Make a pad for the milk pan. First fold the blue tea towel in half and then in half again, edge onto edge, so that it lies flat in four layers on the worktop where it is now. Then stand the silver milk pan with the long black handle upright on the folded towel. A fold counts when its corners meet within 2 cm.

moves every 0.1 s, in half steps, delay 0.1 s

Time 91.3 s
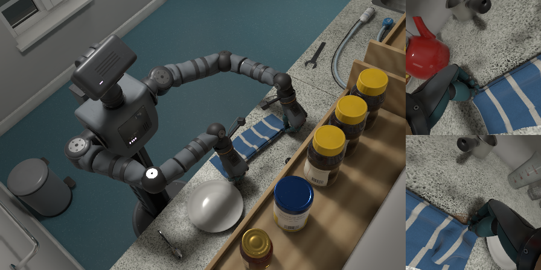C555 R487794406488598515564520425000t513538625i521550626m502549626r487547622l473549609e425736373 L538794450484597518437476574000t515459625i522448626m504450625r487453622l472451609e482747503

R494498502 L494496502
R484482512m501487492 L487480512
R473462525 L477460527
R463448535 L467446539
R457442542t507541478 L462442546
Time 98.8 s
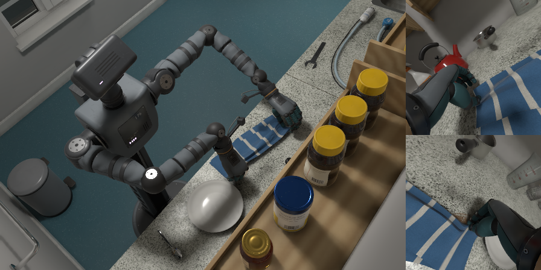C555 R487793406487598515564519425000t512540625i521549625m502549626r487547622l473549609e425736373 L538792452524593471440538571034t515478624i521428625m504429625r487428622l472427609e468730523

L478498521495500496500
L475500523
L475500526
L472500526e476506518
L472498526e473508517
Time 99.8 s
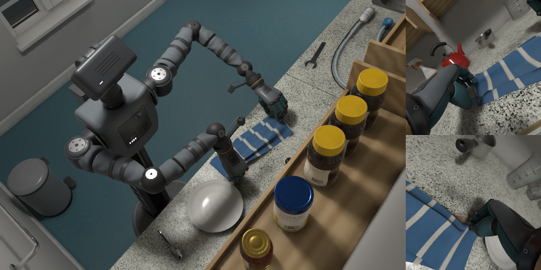C555 R487793406487598515564519425000t512540625i521549625m502549626r487547622l473549609e425736373 L527792466526591468441541570034t515478624i521428625m504429625r487428622l472427609e452731533

L497456502513520508500e514482492
L497450502514524509500
L495450504514522509500
L494460502512518509500
L496476501506510505500
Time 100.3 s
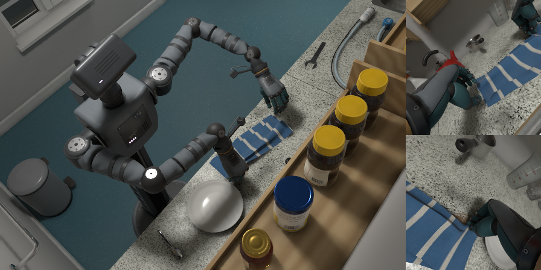C555 R487793406487598515564519425000t512540625i521549625m502549626r487547622l473549609e425736373 L526780467513596477454527584034t515478624i521428625m504429625r487428622l472427609e454727532

R497498500
hold
hold
Rt507537481i498481491m503489494r500501500l499501500 L498496491502510499500t500505500i500495500m500495500r500495500l500495500
R497496500t505526489i498488495m503493496r500502500l499502500 L502494486504520499500t500510500i500490500m500489500r500489500l500489500
R497476500t503505497i500503499m501503498r500508500l499507500 L504492482506524501500t500513500i500487500m500487500r500487500l500487500
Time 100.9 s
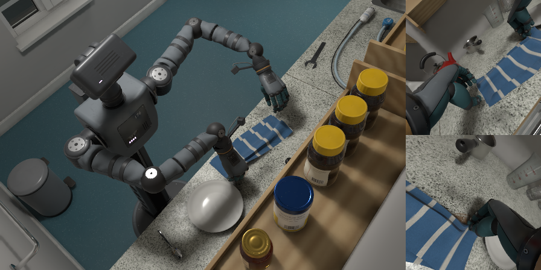C555 R487793406487598515564519425000t512540625i521550625m502549626r487547622l473549609e425736373 L526778467511597478458524588036t515479624i521428625m504428625r487427622l472426609e456727531

R496454501500498500500t503502500i501502500m501502499r500504500l500505500 L504492482506526501500
R489448506499492498500t503496500i501509500m501507499r500508500l500508500 L504492482506526501500
R484452515498482497500t503496500i500503499m501504499r500503500l501504500 L501492482507526500500
R484466515498474494500t502491500i500508499m501509500r500508500l500507500 L501494482507526500500
R484482512498468494500t500497500i500501500m500502500r500502500l500503500 L501494482507526502500
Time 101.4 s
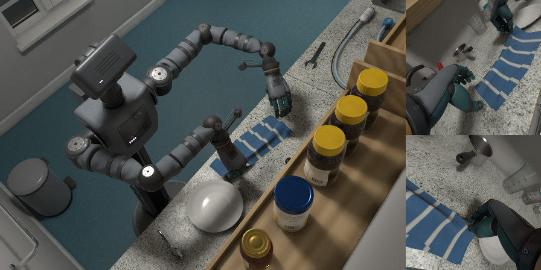C555 R486782408488598513569518430003t515538624i521557626m504556625r487556622l472557609e424730372 L527776462505598482481519596061t515491624i521415625m504415625r487415622l472413609e465731525

R485488514498466494500t499494500i500505500m500506500r500507500l500507500 L500494480507526502500
R484490515497464492500t499497500i500502500m500503500r500504500l500504500 L500494480507526500500
R482492516498464491500t500492500i500508500m500508500r500509500l500509500e488508481 L501494482507524500500e535518459
R480494517500464493500t500498500i500502500m500502500r500502500l500502500 L498496481506524501500e535520457
R480494517498466494500t500494500i500506500m500506500r500506500l500506500 L496496478504526499500
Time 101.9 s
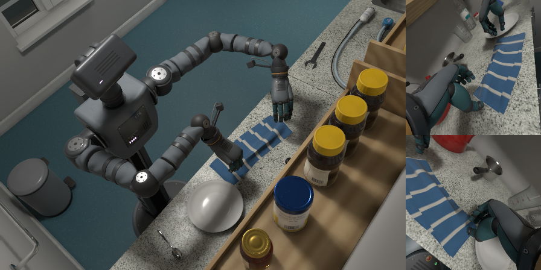C555 R482779411491599507589511456018t515531624i521563625m504564625r487564622l472566609e421729366 L528775457500599488505512599062t515491624i521415625m504415625r487415622l472413609e475735516

R480494520498466494500t500498500i500502500m500502500r500502500l500502500 L495496476504526499500
R480496520498464494500t500492500i500508500m500507500r500507500l500508500 L495496474504526499500
R482496519497464492500t500498500i500502500m500502500r500502500l500502500 L495496474503526498500
R486496518498466491500t500493500i500506500m500506500r500506500l500506500 L493498473503528498500
R487498520500466493500t500498500i500502500m500502500r500502500l500502500 L491498474503528498500
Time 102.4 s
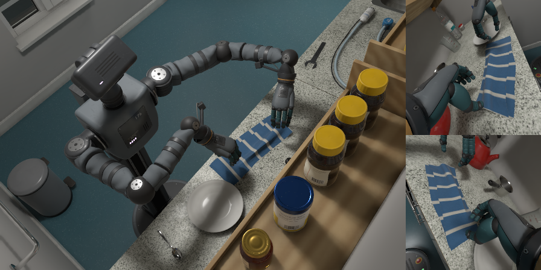C555 R478778416496600502599504488033t515523624i521571625m504571625r487571622l472573609e417729361 L528775450498600492530508595062t515491624i521415625m504415625r487415622l472413609e482737505

R489498518498466494500t500492500i500507500m500507500r500507500l500507500 L488500474503526498500
R491498522498464494500t500489500i500511500m500511500r500511500l501508500 L488500474503526498500
R499500536499464496500t500488500i500511500m500511500r500512500l501509500 L487500475503526498500
R511502549500466497500 L487502475503526498500
R527504560499466498500 L485502476503526498500
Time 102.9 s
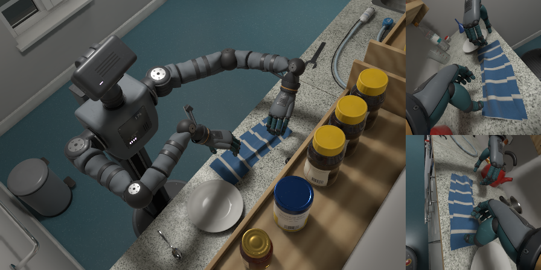C555 R477777423501600500597499522055t515512624i521582625m504582625r487583622l473583609e416730360 L526775443499600495554505584062t515491624i521415625m504415625r487415622l472413609e487738494

R540506565500464500500l500503500 L484502475503526500500
R546508565502464499500 L476506468503522500500
R545508561502468499500 L466510458502518499500
R535506551500472497500 L454512455502516499500
R525504541500478497500 L448514454500514500500e500506493
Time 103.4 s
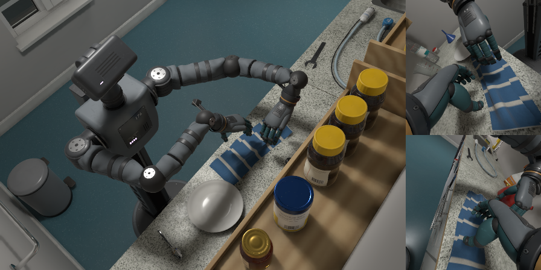C555 R489780440501600501585499553062t515508624i521585625m504585625r487586622l473588609e425733374 L521777435499600498572502570062t515491624i521415625m504415625r487415622l472413609e489739486

R514502522502488499500 L452514459499510498500
R502500506 L461512467499508498500
L476506481498506501500
L490500493
L496500501
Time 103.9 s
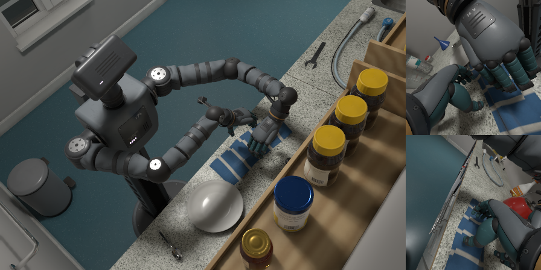C555 R493780446501600502579498562062t515508624i521585625m504585625r487586622l473588609e428735381 L511780425499600498578502562062t515491624i521415625m504415625r487415622l472413609e489740485

hold
R496502501 L497502502
R499520498 L496520501
R500542497 L494540502503500500500
R500552497499498498500 L494550505
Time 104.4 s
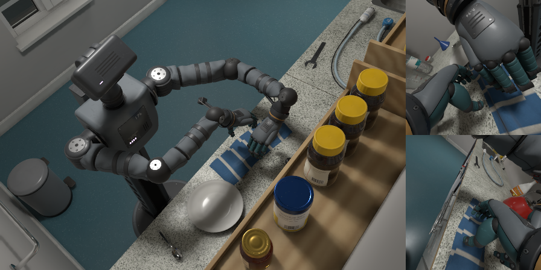C555 R493782446501600501579498562062t515508624i521585625m504585625r487586622l473588609e428736381 L510782425499600498578502562062t515491624i521415625m504415625r487415622l472413609e489741486

R499550498 L494548505
R497540500 L492538506
R497530500500500500500 L492524503
R496516498 L499512496
L505502486
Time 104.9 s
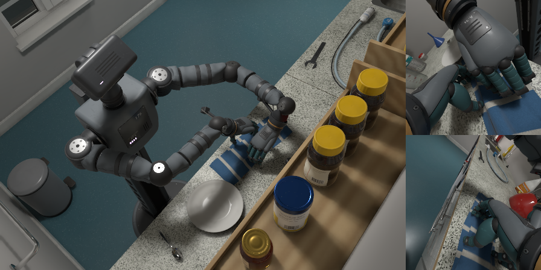C555 R494795446502600501578498562062t515508624i521585625m504585625r487586622l473588609e428742382 L509794427498600499578502562062t515491624i521415625m504415625r487415622l472413609e488746487

L508498484
L510498483
L509498486
L508496487
L501488492
